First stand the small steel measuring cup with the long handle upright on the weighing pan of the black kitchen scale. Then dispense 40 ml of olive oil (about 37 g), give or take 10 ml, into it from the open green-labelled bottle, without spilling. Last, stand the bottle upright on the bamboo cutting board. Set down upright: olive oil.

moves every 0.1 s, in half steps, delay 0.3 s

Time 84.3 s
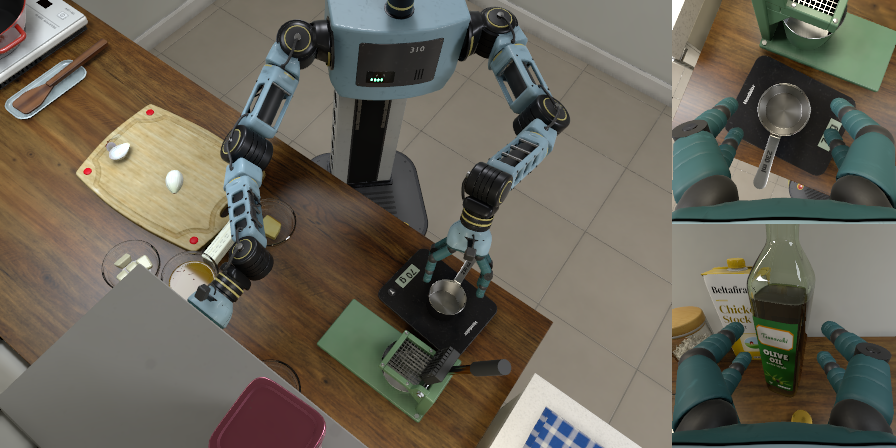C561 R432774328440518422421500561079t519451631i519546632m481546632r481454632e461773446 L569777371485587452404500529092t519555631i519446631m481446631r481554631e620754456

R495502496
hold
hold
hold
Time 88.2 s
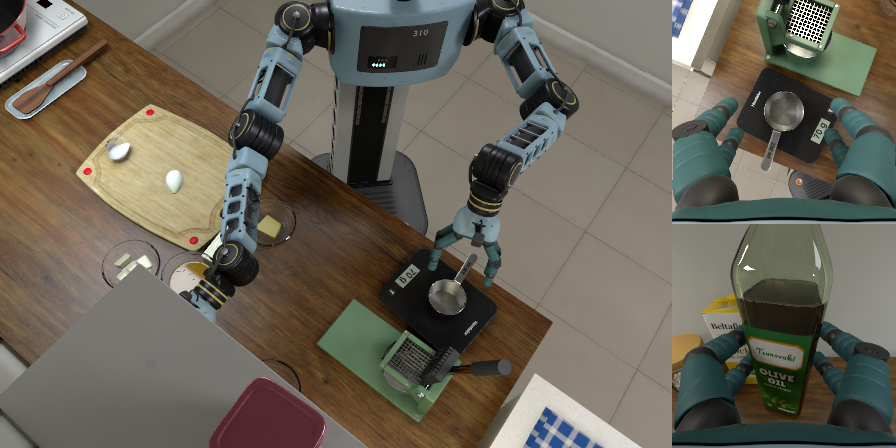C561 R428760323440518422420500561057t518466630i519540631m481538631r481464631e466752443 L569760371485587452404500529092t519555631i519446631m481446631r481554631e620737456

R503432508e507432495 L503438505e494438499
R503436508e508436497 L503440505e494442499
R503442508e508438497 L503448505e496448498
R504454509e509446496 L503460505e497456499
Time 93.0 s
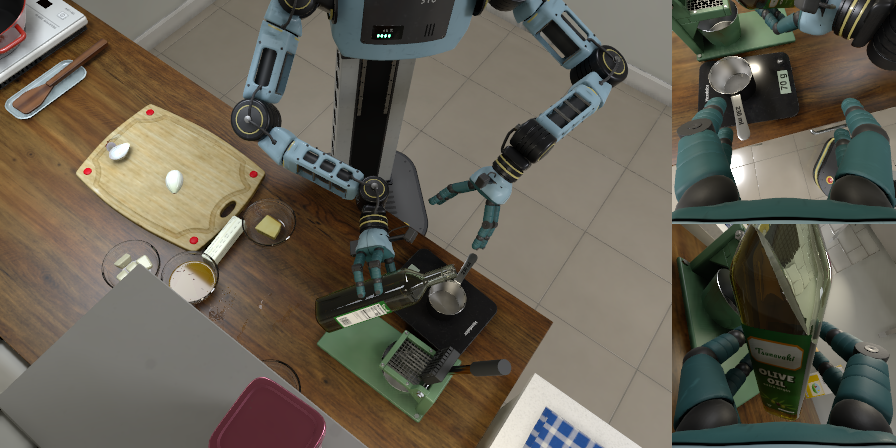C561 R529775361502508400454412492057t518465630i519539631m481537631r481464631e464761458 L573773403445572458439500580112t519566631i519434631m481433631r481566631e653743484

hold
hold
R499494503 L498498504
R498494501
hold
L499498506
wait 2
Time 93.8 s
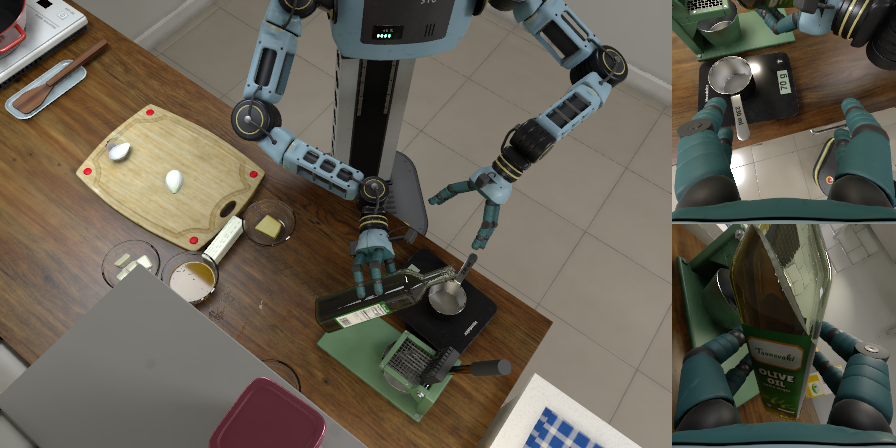C561 R529775361502508400454412492057t518465630i519539631m481537631r481464631e464761458 L573773403445572458439500580112t519566631i519434631m481433631r481566631e653743484

hold
R495502503497500509500
R489510502495500518500
R487518502494500526500
R486522500494500531500
R488524501495500532500e504496495
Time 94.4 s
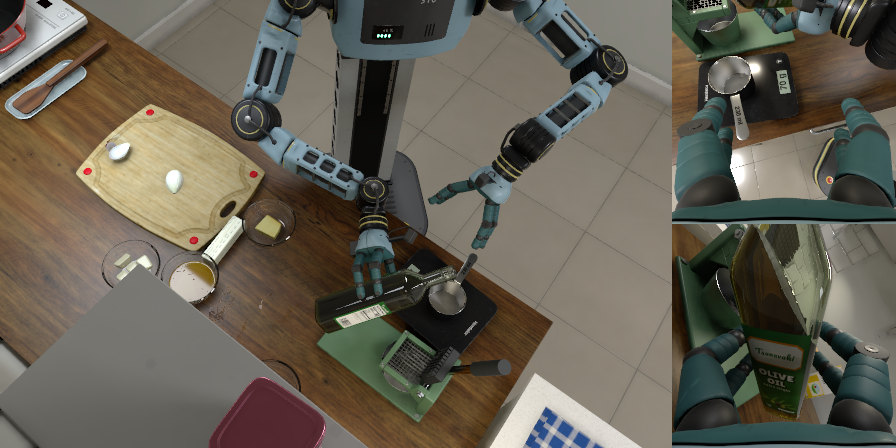C561 R529775361502508400454411492057t518465630i519539631m481537631r481464631e464761458 L573773403445572458439500580112t519566631i519434631m481433631r481566631e653743484

R488524501495500532500e505496494
R492524503494500531500e507496495
R494520502495500528500
R495512503494500523500t500534489i500448478m500449477r500550478
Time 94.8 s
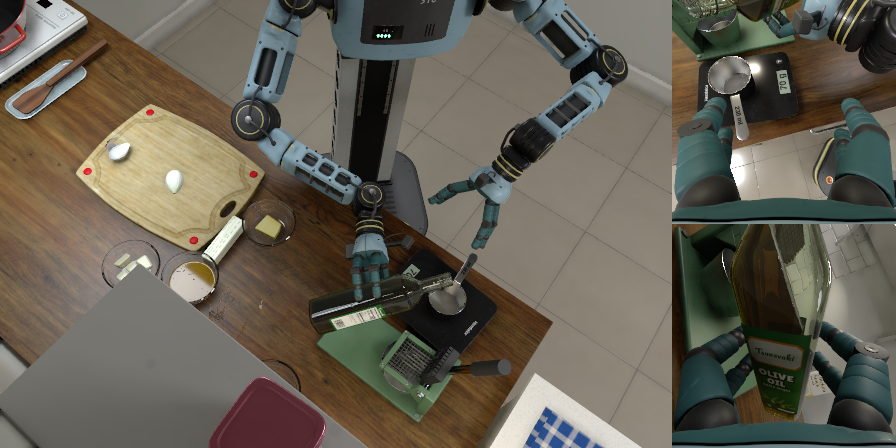C561 R526780360501505400470405495057t518465630i519539631m481537631r481464631e464761458 L573773403445572458439500580112t519566631i519434631m481433631r481566631e653743484

R498504504496500519500 L499498503
R498494504497500517500
R499488503497500514500
R499484503498500511500
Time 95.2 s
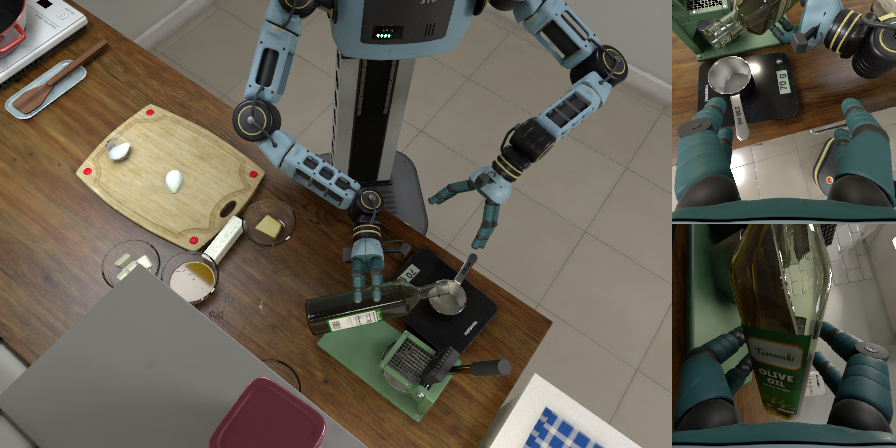C561 R525783360501503400483401497057t518465630i519539631m481537631r481464631e465761458 L573773403445572458439500580112t519566631i519434631m481433631r481566631e653743484

R499486503
hold
hold
hold
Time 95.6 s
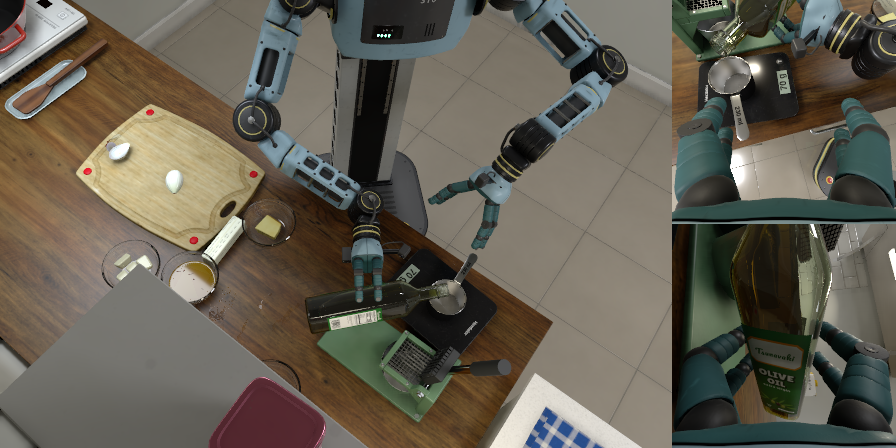C561 R525783360501501400491400499057t518466630i519539631m481537631r481464631e465760458 L573773403445572458439500580112t519566631i519434631m481433631r481566631e653743484

R499494503498500501500
hold
hold
hold
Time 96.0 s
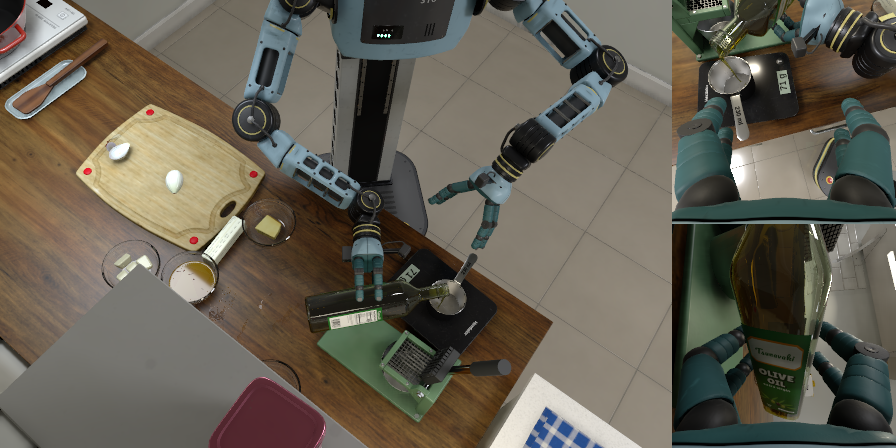C561 R525782360500501400492400499057t518466630i519539631m481537631r481464631e464760458 L573773403445572458439500580112t519566631i519434631m481433631r481566631e653743484

hold
hold
hold
hold
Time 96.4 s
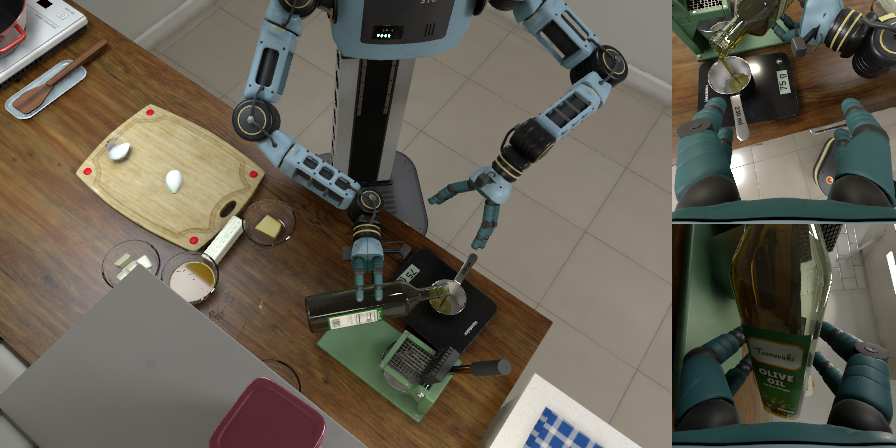C561 R525782360500501400492400499057t518466630i519539631m481537631r481464631e464760458 L573773403445572458439500580112t519566631i519434631m481433631r481566631e653743484

hold
hold
hold
hold
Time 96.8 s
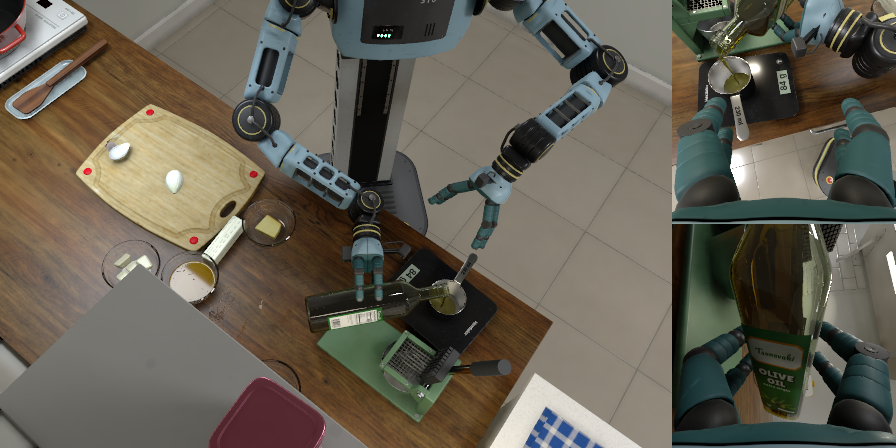C561 R525782360500501400492400499057t518466630i519539631m481537631r481464631e464760458 L573773403445572458439500580112t519566631i519434631m481433631r481566631e653743484

hold
hold
hold
hold
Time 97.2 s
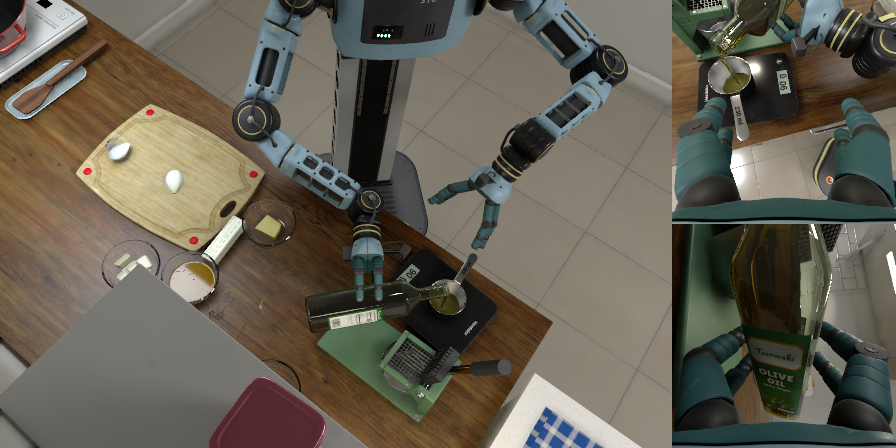C561 R525782360500501400492400499057t518466630i519539631m481537631r481464631e464760458 L573773403445572458439500580112t519566631i519434631m481433631r481566631e653743484

hold
hold
hold
R499504503501500494500
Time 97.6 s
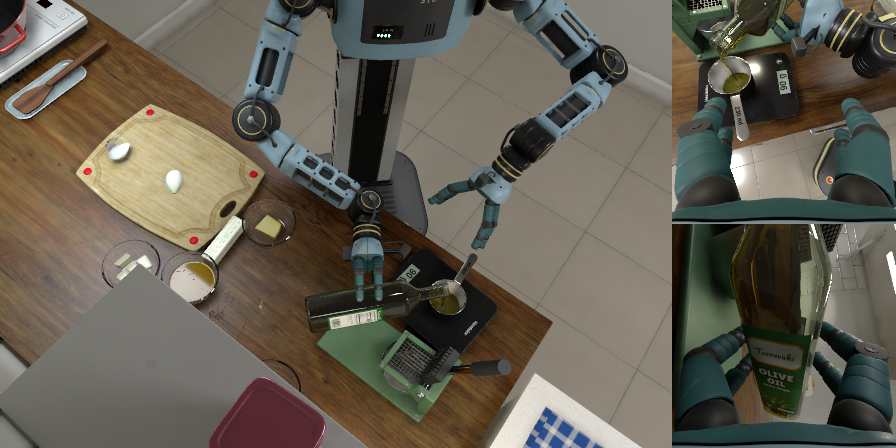C561 R525782360500501400492400499057t518466630i519539631m481537631r481464631e464760458 L573773403445572458439500580112t519566631i519434631m481433631r481566631e653743484

R501510504503500486500
R502500503505500475500
R505480504505500468500
R508464504506500462500
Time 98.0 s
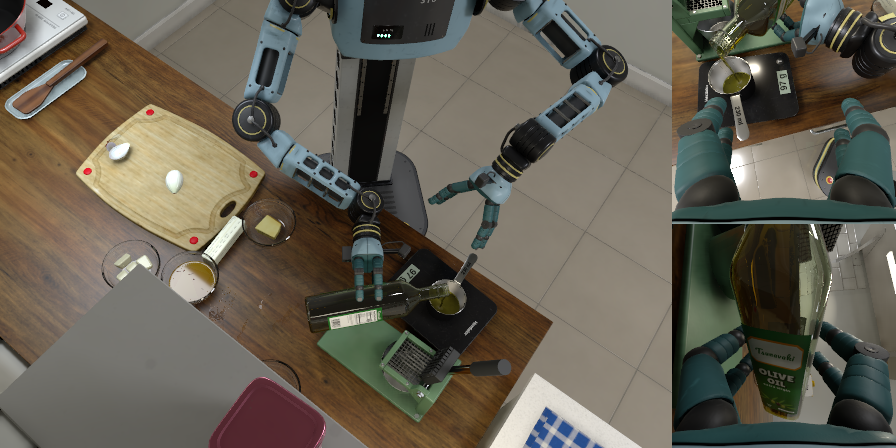C561 R525782360500501400491400499057t518466630i519539631m481537631r481464631e465761458 L573773403445572458439500580112t519566631i519434631m481433631r481566631e653743484

R509460506506500462500e495494496
R512460507507500464500
R513462505505500468500
R512470507502500474500
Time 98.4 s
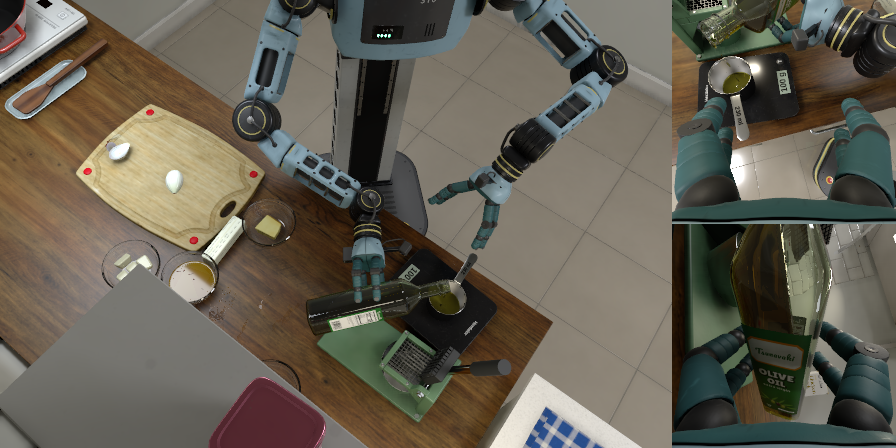C561 R526781360501505400473404495057t518466630i519539631m481537631r481464631e464761458 L573773403445572458439500580112t519566631i519434631m481433631r481566631e653743484

R509478506500500483500
hold
hold
hold
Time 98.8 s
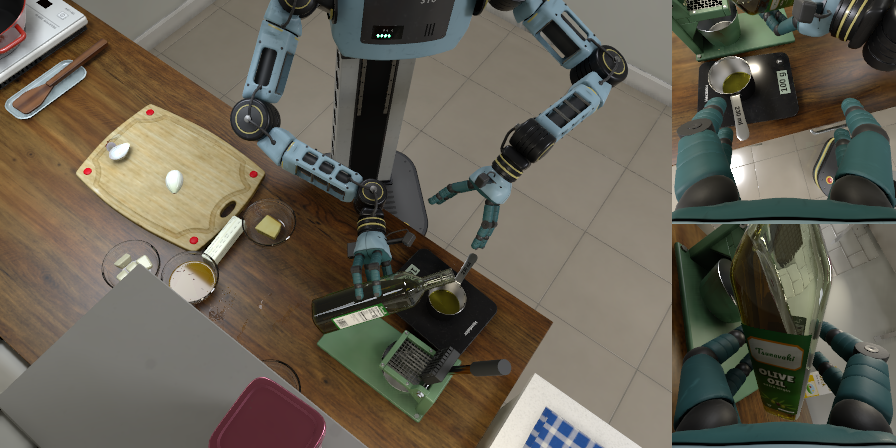C561 R528776360502507400457410493057t518466630i519539631m481537631r481464631e464761458 L573773403445572458439500580112t519566631i519434631m481433631r481566631e653743484

hold
hold
hold
hold
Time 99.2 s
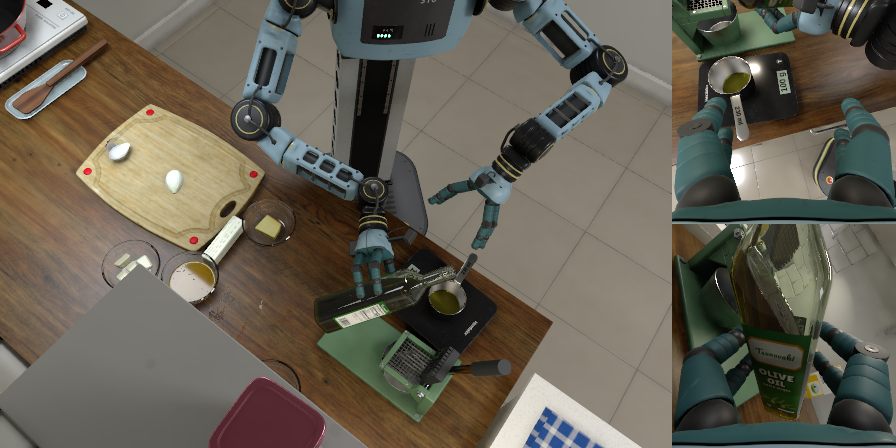C561 R528775361502507400454412492057t518466630i519539631m481537631r481464631e464761458 L573773403445572458439500580112t519566631i519434631m481433631r481566631e653743484

R499494503500500500500
hold
hold
hold
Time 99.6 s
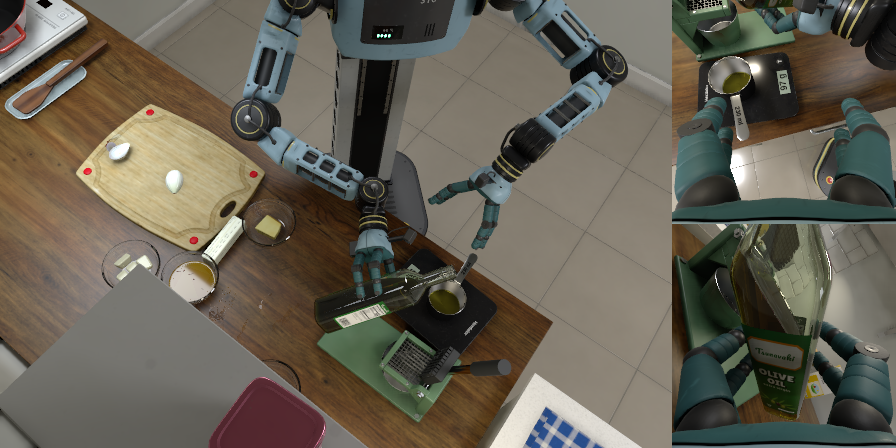C561 R528775361502507400454412493057t518466630i519539631m481537631r481464631e464761458 L573773403445572458439500580112t519566631i519434631m481433631r481566631e653743484

R497502502497500509500
R492510503495500518500
R488518501495500525500
R487522502494500531500
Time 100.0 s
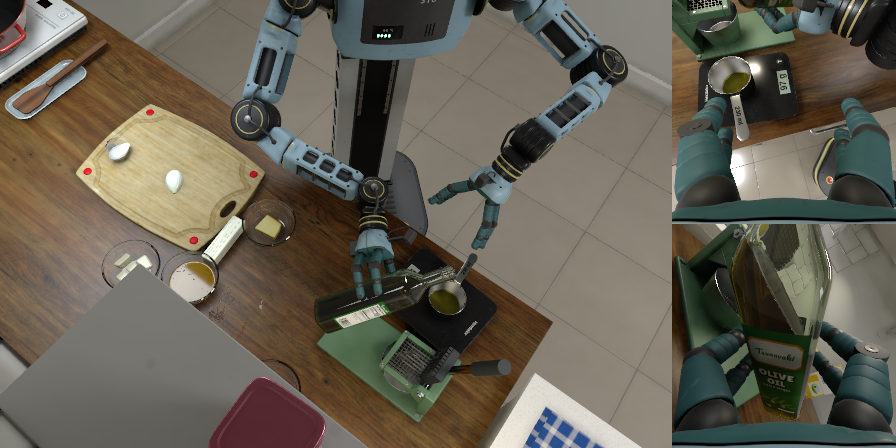C561 R529775361502508400454412492057t518466630i519539631m481537631r481464631e464761458 L573773403445572458439500580112t519566631i519434631m481433631r481566631e653743484

R487524502494500533500
R489524502494500533500
R491524501494500531500
R494520502495500528500
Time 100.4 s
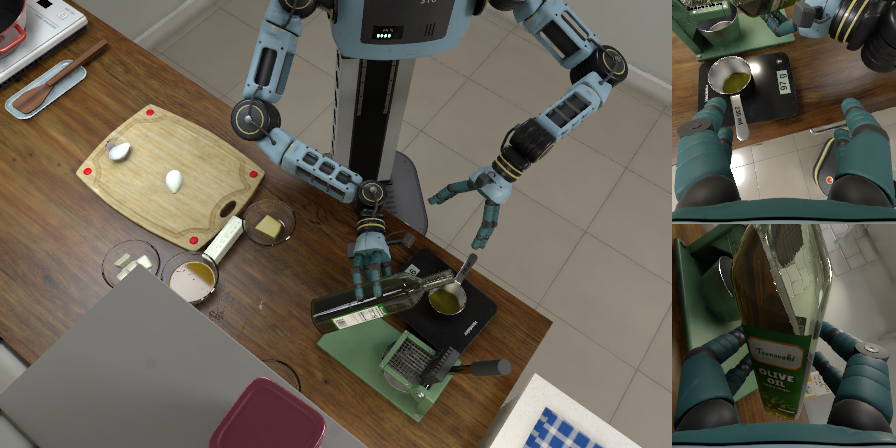C561 R527778360501505400466406495057t518466630i519539631m481537631r481464631e464761458 L573773403445572458439500580112t519566631i519434631m481433631r481566631e653743484

R497514502497500524500
R497506502496500519500e504494492
R497496502497500517500
R498488504497500514500
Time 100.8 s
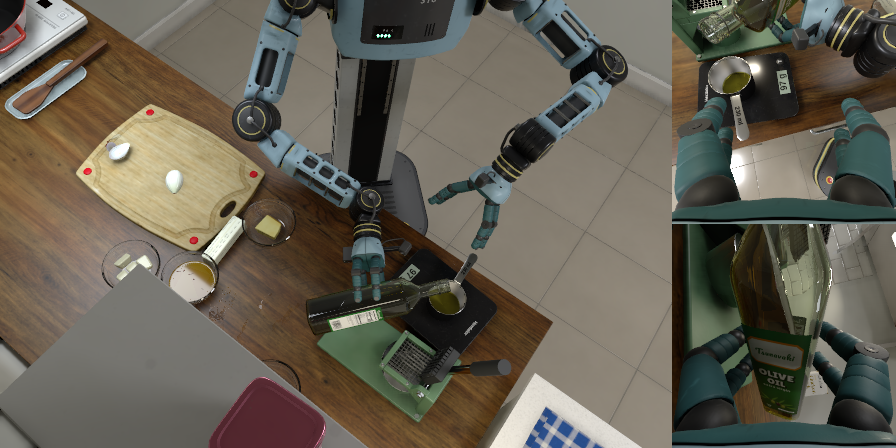C561 R526783360501502400482402497057t518466630i519539631m481537631r481464631e465762458 L573773403445572458439500580112t519566631i519434631m481433631r481566631e653743484

R499484503
R499486503497500507500
hold
hold
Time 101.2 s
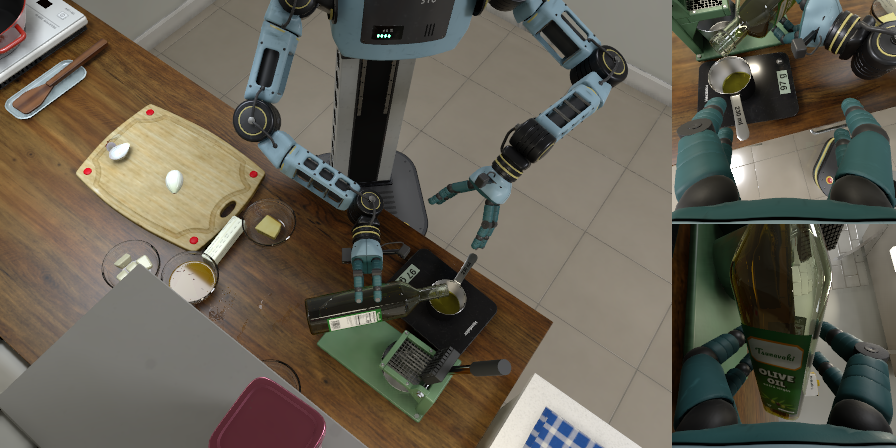C561 R525783360501501400490400499057t518466630i519539631m481537631r481464631e464760458 L573773403445572458439500580112t519566631i519434631m481433631r481566631e653743484

hold
hold
hold
hold
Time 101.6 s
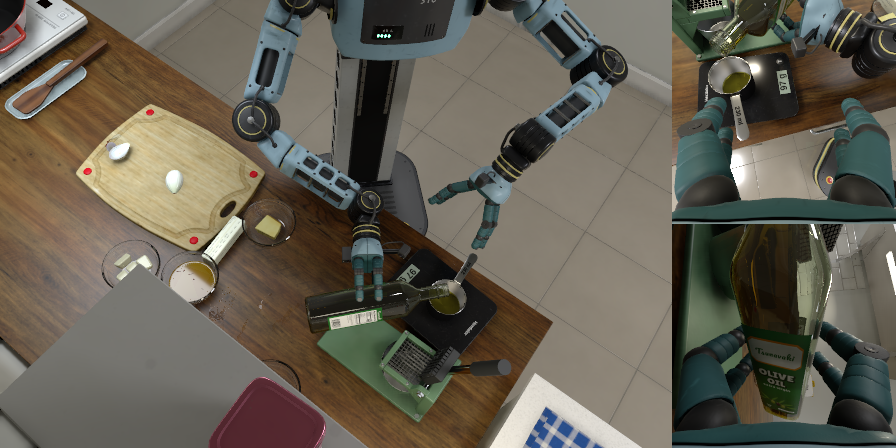C561 R525782360501501400492400499057t518466630i519539631m481537631r481464631e464760457 L573773403445572458439500580112t519566631i519434631m481433631r481566631e653743484

hold
hold
hold
hold
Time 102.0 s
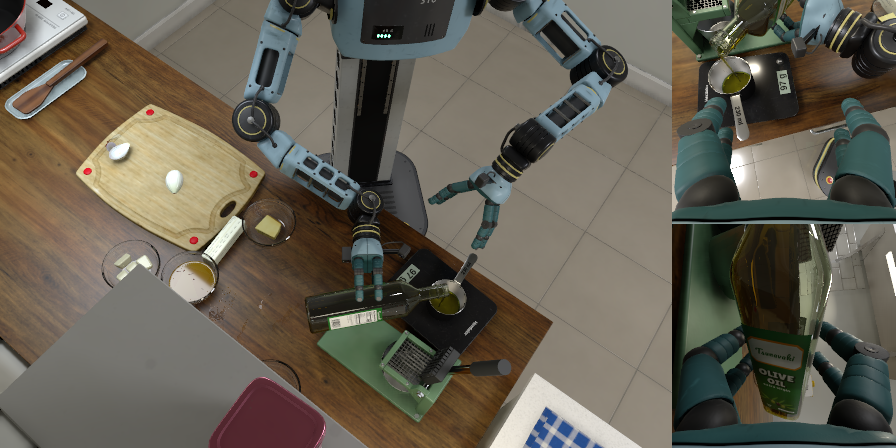C561 R525782360501501400492400499057t518466630i519539631m481537631r481464631e464760457 L573773403445572458439500580112t519566631i519434631m481433631r481566631e653743484

hold
hold
hold
hold
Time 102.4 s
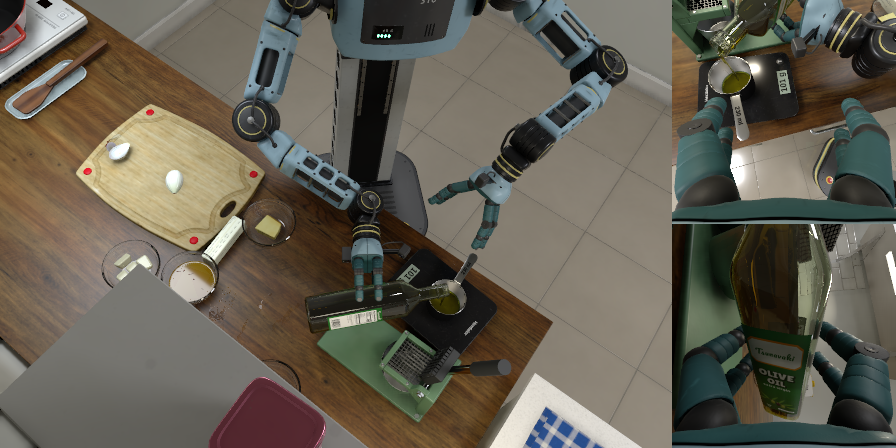C561 R525782360501501400492400499057t518466630i519539631m481537631r481464631e464760457 L573773403445572458439500580112t519566631i519434631m481433631r481566631e653743484

hold
hold
hold
R501496504500500500500
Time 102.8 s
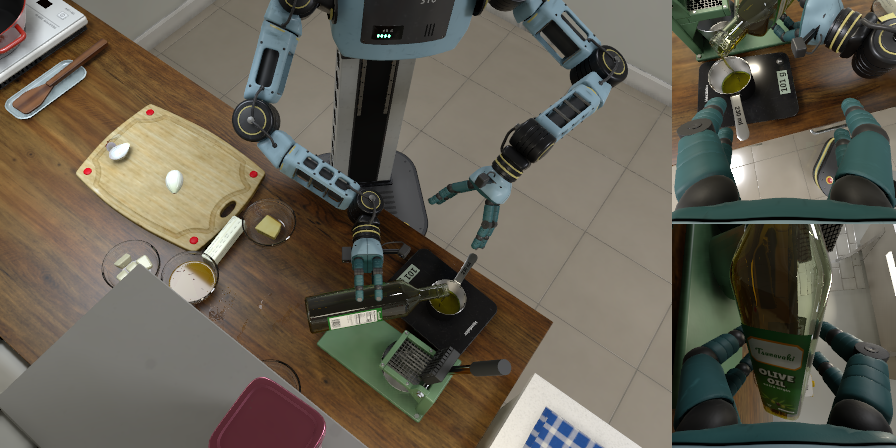C561 R525782360501501400492400499057t518466630i519539631m481537631r481464631e464760457 L573773403445572458439500580112t519566631i519434631m481433631r481566631e653743484

R501502504503500493500
R501508504503500486500
R502498503505500475500
R505480504505500468500
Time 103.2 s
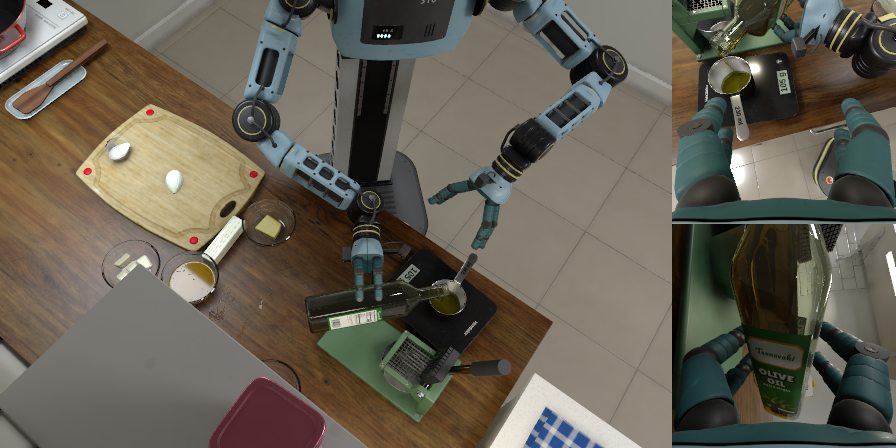C561 R525782360501501400492400499057t518466630i519539631m481537631r481464631e464760457 L573773403445572458439500580112t519566631i519434631m481433631r481566631e653743484

R508464504506500462500
R511458505506500462500
R512460507505500465500
R513464505505500468500e502494496
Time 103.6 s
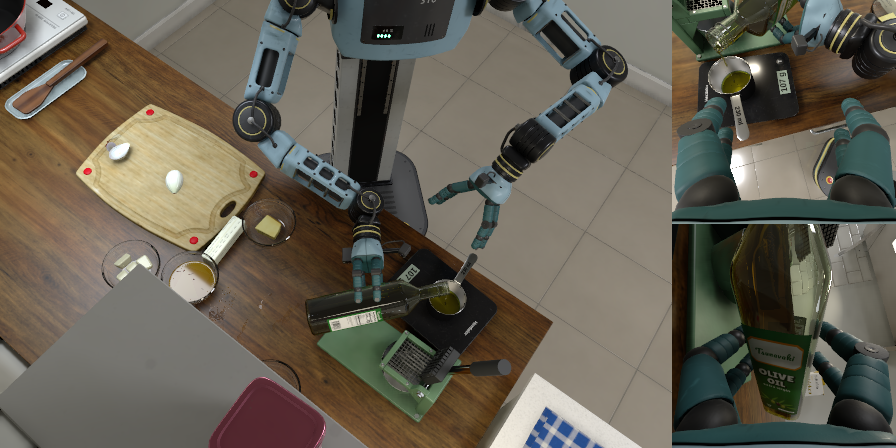C561 R526782360501504400478402496057t518466630i519539631m481537631r481464631e464761458 L573773403445572458439500580112t519566631i519434631m481433631r481566631e653743484

R512472507503500476500
R508478504503500483500
hold
R502490503499500496500
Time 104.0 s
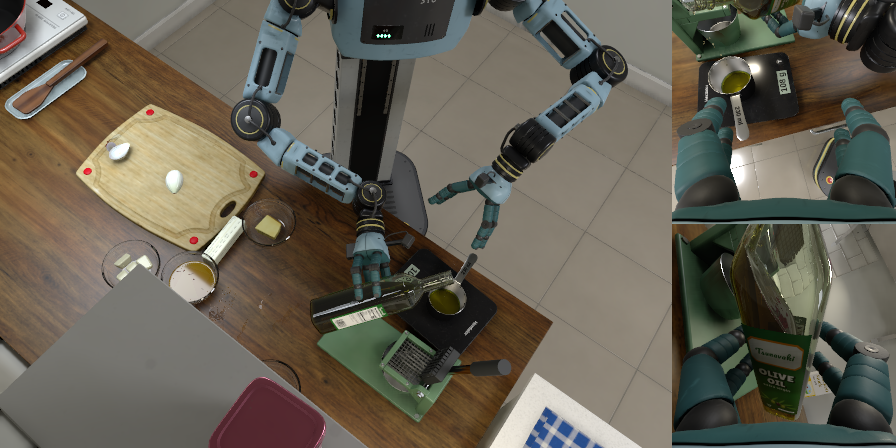C561 R528777360502507400459409493057t518466630i519539631m481537631r481464631e464761458 L573773403445572458439500580112t519566631i519434631m481433631r481566631e653743484

hold
hold
hold
hold
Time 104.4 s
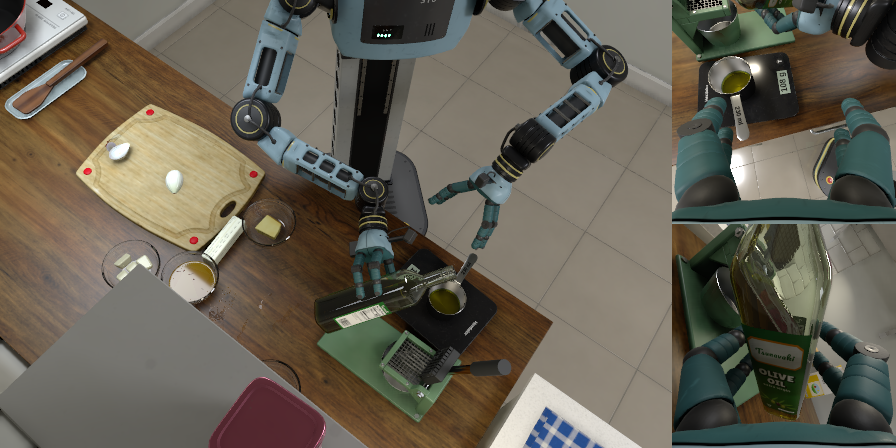C561 R529775360502508400454412492057t518466630i519539631m481537631r481464631e464761458 L573773403445572458439500580112t519566631i519434631m481433631r481566631e653743484

hold
hold
hold
hold
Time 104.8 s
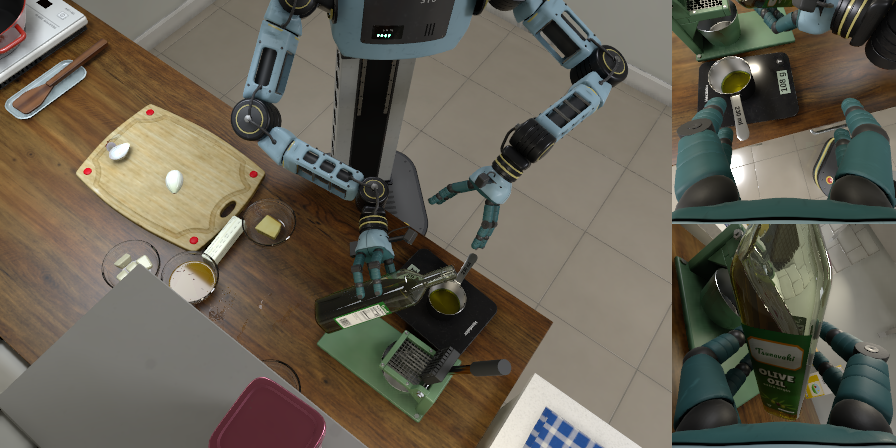C561 R529775360502508400454412492057t518466630i519539631m481537631r481464631e464761458 L573773403445572458439500580112t519566631i519434631m481433631r481566631e653743484

hold
hold
hold
R501492504499500498500
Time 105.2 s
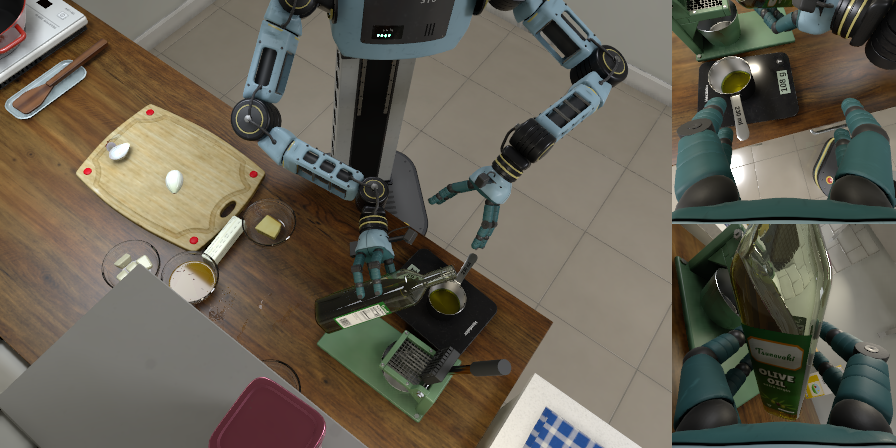C561 R529775360502508400454412492057t518466630i519539631m481537631r481464631e464761458 L573773403445572458439500580112t519566631i519434631m481433631r481566631e653743484

R505490507501500494500
R507484507501500487500
R510480510503502479500
R501472516501506473500
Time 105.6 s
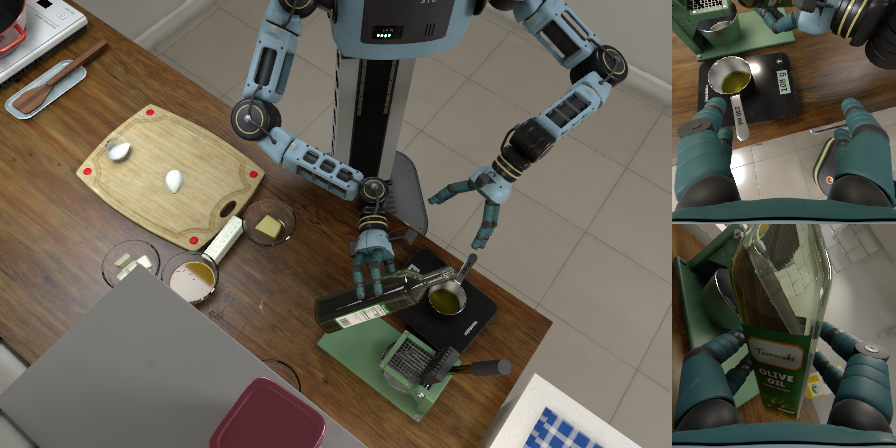C561 R529775361502508400453412492057t518466630i519539631m481537631r481464631e464761458 L573773403445572458439500580112t519566631i519434631m481433631r481566631e653743484

R490468524499510470500
R469464533495518467500
R449466542490526468500e484514519
R428466551489532469500e477514523
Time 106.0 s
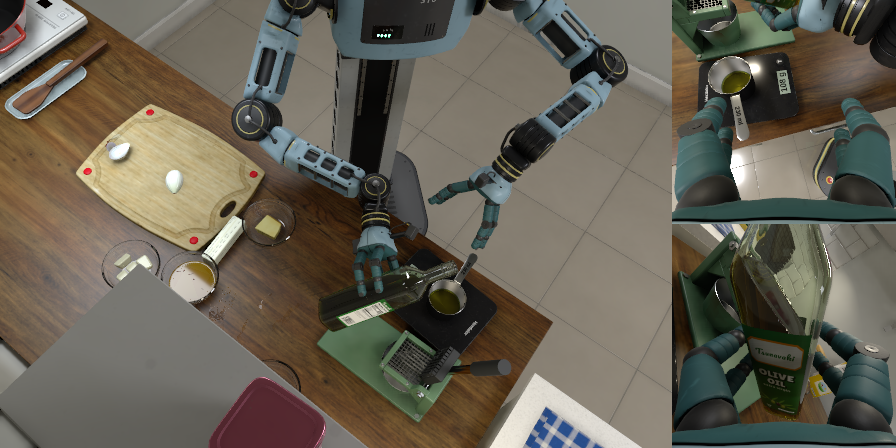C561 R530772362502509400443418492057t518466630i519539631m481537631r481464631e464762459 L573773403445572458439500580112t519566631i519434631m481433631r481566631e653743484

R416466558485536471500e473514528
R408464560485540474500e473514531
R404466561483542475500e474512530
R402466562483542475500e476510529
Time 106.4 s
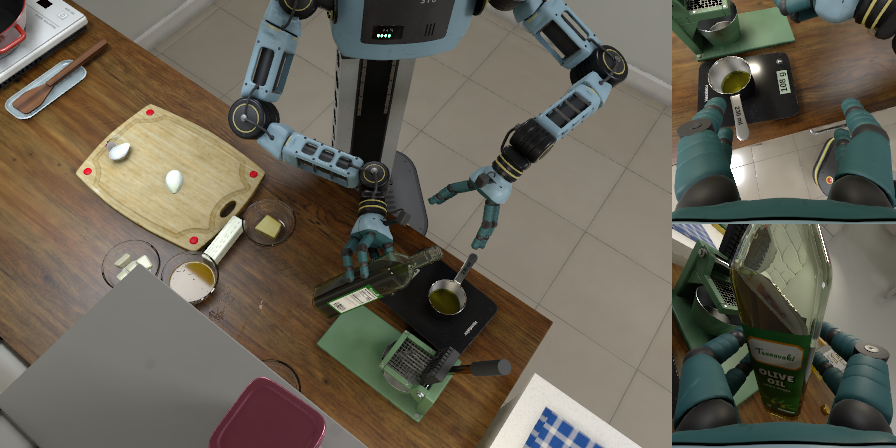C561 R523768367492506401430428501057t518466630i519539631m481537631r481464631e462764462 L573773403445572458439500580112t519566631i519434631m481433631r481566631e653743484

R402466562483542475500e475510527
R402466562485542474500e476508526
R402466562485542474500e478506525
R402466562485544474500
